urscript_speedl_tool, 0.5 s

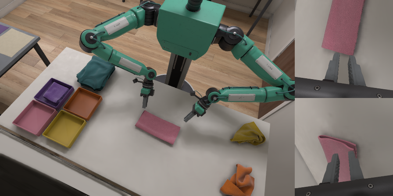R 23 991 518, -11 75 -65, 31 65 70, 18. L 271 960 416, -59 71 -39, 30 64 70, 18. Base. Camera 1049, 3 86 50, 100 -4 0

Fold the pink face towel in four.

speedl(in_tool([-0.009, -0.020, -0.017, -0.21, -0.12, -0.39]), a=5) # right
rq_move(206) # right
speedl(in_tool([-0.003, -0.004, -0.054, -0.16, -0.05, 0.00]), a=5) # left
rq_move(207) # left
set_base([0.000, 0.000, 0.000])
